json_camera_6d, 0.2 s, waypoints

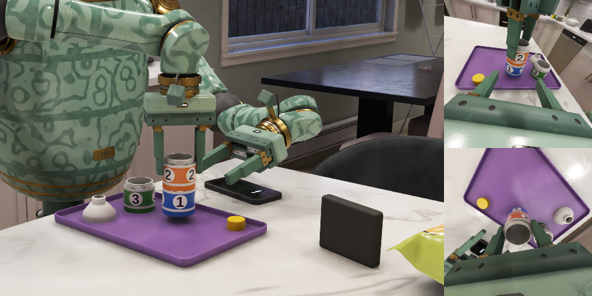R -71 30 1220, -2 97 23, -98 4 -22, 53. L -10 40 1286, -74 46 -49, -62 -19 76, 78. Camera 421, 2 -97 -24
{"right": {"position": [-0.071, 0.030, 1.220], "rotation": [0.221, 0.233, -0.947, -0.975, 0.035, -0.219], "gripper": 0.053}, "left": {"position": [-0.010, 0.040, 1.286], "rotation": [-0.256, -0.869, -0.424, -0.619, -0.190, 0.762], "gripper": 0.078}}

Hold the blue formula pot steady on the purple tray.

{"right": {"position": [-0.068, 0.027, 1.229], "rotation": [0.634, 0.197, -0.748, -0.773, 0.134, -0.620], "gripper": 0.041}, "left": {"position": [-0.024, 0.055, 1.281], "rotation": [-0.264, -0.870, -0.416, -0.599, -0.190, 0.778], "gripper": 0.078}}
